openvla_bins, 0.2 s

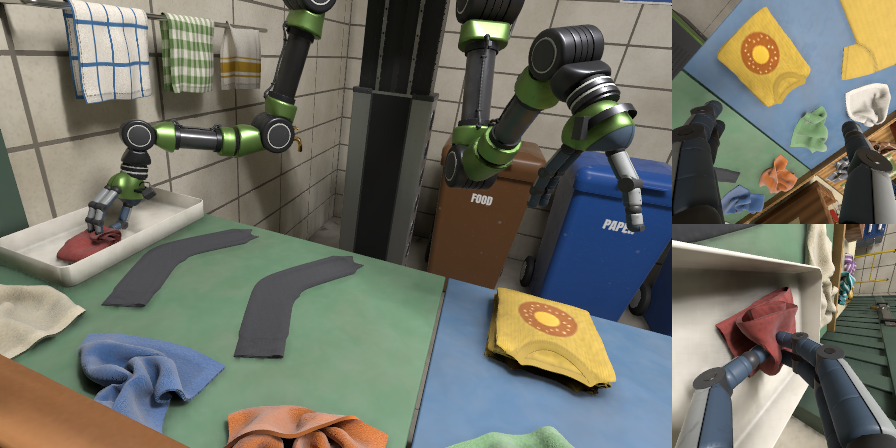R -539 8 855, -34 82 -47, -14 -53 -83, 3, tips 0 -22 144, 12 -1 146, -12 -2 146. L 368 -24 569, -1 96 28, 40 26 -88, 126, tips 0 75 145, 12 -74 147, -12 -74 147. Base. Camera 1273, 8 -90 -43

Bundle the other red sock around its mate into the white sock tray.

128 129 129 127 128 128 0 128 128 128 128 128 128 128 128 128 128 128 128 128 128 128 255 128 128 128 128 128 128 128 128 128 128 128 128
